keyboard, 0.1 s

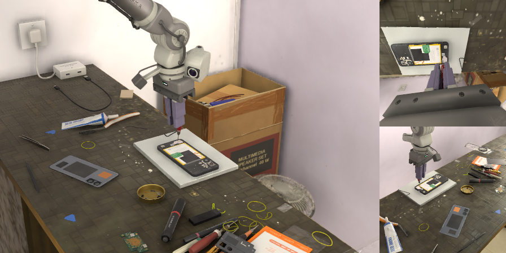R -27 582 1201, 6 99 9, -68 -2 73, 10. Camera 667, 0 45 89, 100 -1 0

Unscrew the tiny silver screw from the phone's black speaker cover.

> w2 k1 e11 x9
